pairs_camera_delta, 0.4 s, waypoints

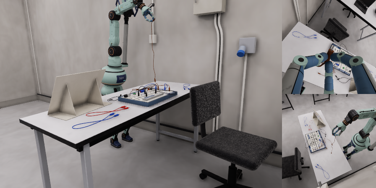R 111 -701 1911, 57 80 -22, -59 21 -78, 9, tips 0 -12 145, 9 7 145, -12 7 145. Base. Camera 1174, -3 -97 -23

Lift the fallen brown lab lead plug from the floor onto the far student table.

position x=+0 y=+0 z=+0 grip=-9 thumb thumb_x=+0 thumb_y=+15 thumb_z=-9 index index_x=-5 index_y=-14 index_z=-6 middle middle_x=+4 middle_y=-11 middle_z=-5 | base forward=+0 left=+0 turn_left=+0.0
